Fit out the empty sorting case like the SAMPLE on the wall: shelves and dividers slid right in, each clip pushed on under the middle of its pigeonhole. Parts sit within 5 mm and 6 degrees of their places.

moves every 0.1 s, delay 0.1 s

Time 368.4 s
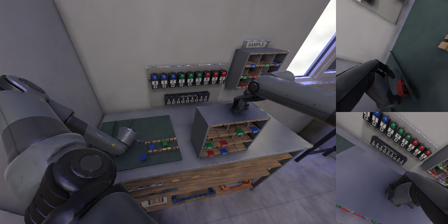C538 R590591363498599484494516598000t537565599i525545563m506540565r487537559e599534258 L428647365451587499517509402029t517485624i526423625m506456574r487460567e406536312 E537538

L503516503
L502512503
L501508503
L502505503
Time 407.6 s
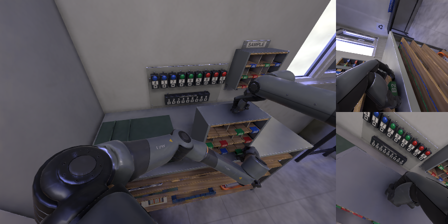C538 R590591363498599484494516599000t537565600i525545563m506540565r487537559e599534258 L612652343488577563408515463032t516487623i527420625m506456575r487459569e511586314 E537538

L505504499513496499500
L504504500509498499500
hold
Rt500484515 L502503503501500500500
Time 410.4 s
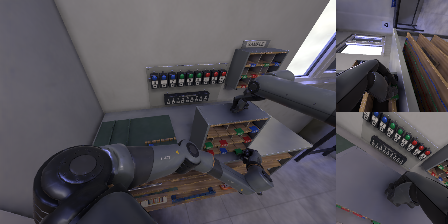C538 R590591363498599484494516599000t537565599i525545563m506540565r487537559e599534258 L613652342486564575411524462000t517465623i524444625m506456575r487460567e516590305 E537538

Lt500498499i500503499
L502503505t500493498i499507497m500500498r500500498
L501503506t501488496i499512495m500500497r500500497
L501503509t501489497i499510496r500500497
Rt499484515 L501504512t501494498i500505498m500500497r500500497
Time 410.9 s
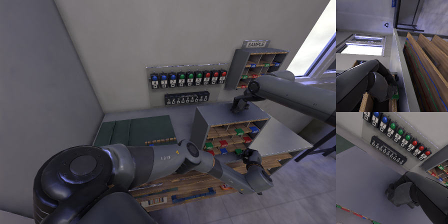C538 R590591363498599484494516599000t537565599i525545563m506540565r487537559e599534258 L613652343486564575411524462000t517460622i524450623m506456573r487460565e516590305 E537538

L500504515t500504502i500494502m500500503r500500503
L499503518t500505502i501494502e499496506
L498503520t499505502
Rt499484515 L497504522t497504501
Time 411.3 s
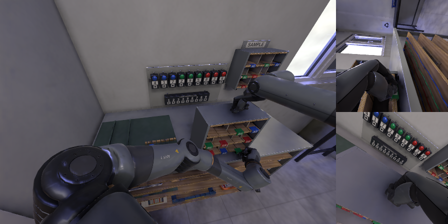C538 R589591363498599484494516599000t537565599i525545563m506540565r487537559e598534259 L613652345486565575410524463000t519461623i524446624m506456574r487460566e515589306 E537538

L496504522
L496503521i500496501
L497504518t496502500
Lt495501501i500495502
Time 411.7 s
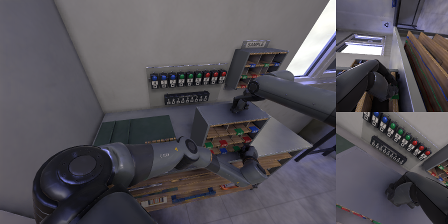C538 R589591363498599484494516598000t537565599i525545563m506540565r487537559e598534259 L612652349487565575410524463000t519464624i524446624m506456575r487460567e515589308 E537538

R502526499t499483515 Lt495501500
Lt497497499i500499500
L498504516501499501500t498492497i499505498m500500497r500500497
hold
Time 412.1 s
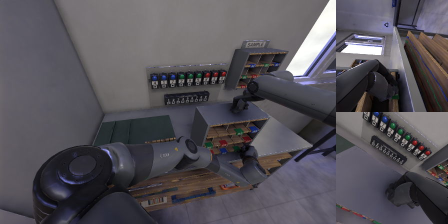C538 R589591363498599484494516598000t536565599i525545563m506540565r487537559e598534259 L612652349487565575410524463000t519464624i524446624m506456575r487460567e515589308 E537538

R503526499t500483516 Lm500500497r500500497
Rt500482516 L499503512t497500500i501495502m500500502r500500502
L501501505t496501500
R503526498 L499498493t495508501i501489502
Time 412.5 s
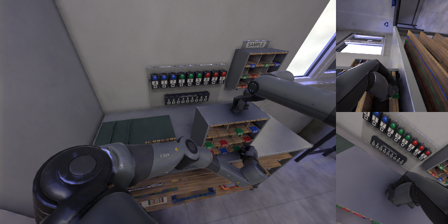C538 R590591363498599484494516598000t537565599i525545563m506540565r487537559e598534259 L612652349486565575410524462000t520463623i524448623m506456573r487460565e515589308 E537538

L492495478500501500500t495515500i502482501
L478496471499502500500t499518500i502481500
L459497479499503500500e460506535
Rt500484516 L445499487498503500500e450506538
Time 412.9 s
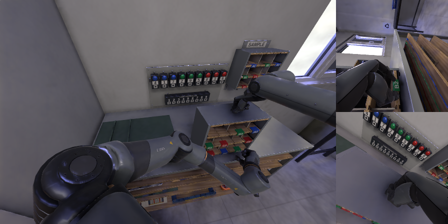C538 R590591363498599484494516599000t537564599i525545563m506540565r487537559e599534258 L605649338488565575410524464019t515478624i526429625m506456575r487459566e510588314 E537538

R503526498 L440499490498503500500t501502500
L441500490498503501500
L442500490498503501500e451496523
R502527498 L441500492498503501500e451492519
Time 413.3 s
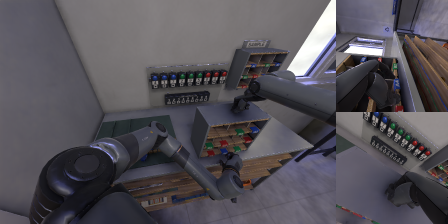C538 R590591363498599484494516599000t537565599i525545563m506540565r487537559e599534258 L579647332492567574408524469025t517482624i526425625m506456575r487459566e488589328 E537538

L440500495498503501500e450490515
L439501498498502501500e448488512
L439501501498502500500e447484509
L440501506498502500500e445479506
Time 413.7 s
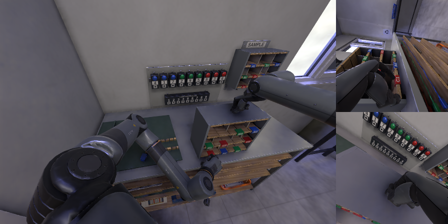C538 R590591363498599484494516599000t537565599i525545563m506540565r487537559e599534258 L548646329497569573407524473025t517482624i526425625m506456575r487459566e459583337 E537538

L441501511498502501500e444474501
Rt499483515 L442502516498501501500e444470496
L443502523498501501500e445462492
L446502527498501501500
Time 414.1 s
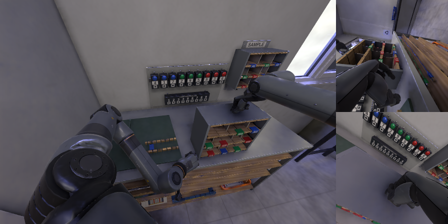C538 R590591363498599484494516599000t537565599i525545563m506540565r487537559e599534258 L525645333499570571406523475025t517482624i526425625m506456575r487459566e441574336 E537538

L447502530497500501500
Rt499484515 L447501531496499501500
L447501530495499502500
L447500529493499503500
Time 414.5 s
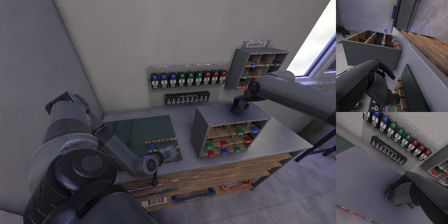C538 R590591363498599484494516599000t537565599i525545563m506540565r487537559e599534258 L498645346498574567406521474025t517482624i526425625m506456575r487459566e415551325 E537538

L448499528491498504500
L454499523491498505500
L468500517492498504500
L483500511495498502500
